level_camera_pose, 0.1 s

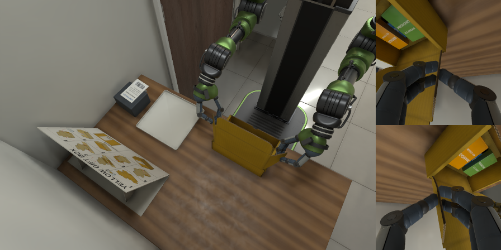R 22 821 447, 21 76 -62, 97 -10 20, 0, tips 0 -7 141, 12 7 144, -12 7 144. L 250 820 291, -63 77 -14, 27 5 -96, 0, tips 0 7 141, 12 -7 144, -12 -7 144. Base. Camera 979, -8 88 46, 100 9 0
R505705362521576438597490520000t500500500i500500500m500500500 L563705323437577486527505404000t500500500i500500500m500500500 B500500500

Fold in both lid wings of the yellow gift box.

R512705360515575435599486507000t500521488i500481489m500481489 L559705328441576474546506411000t500478486i500518491m500517491
